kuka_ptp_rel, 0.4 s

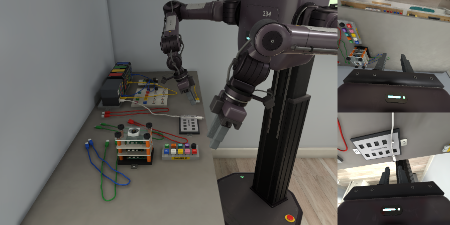R joints 88 57 -110 118 -69 13 4, 314 -179 106, -33 23 -91, -58 -82 0, 23. L joints 93 66 -88 100 -73 -1 97, 555 294 248, 33 -17 -93, 47 88 1, 40. Torso joints 779. Base. Camera 922 760 640, -40 -79 -47, -88 47 -3

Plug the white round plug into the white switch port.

R: PTP_REL {A1 -3.81, A2 -2.90, A3 -1.68, A4 -2.86, A5 2.59, A6 -2.96, A7 -3.08}
L: PTP_REL {A1 -0.05, A2 0.12, A3 -0.01, A4 0.08, A5 0.08, A6 -0.01, A7 -0.04}
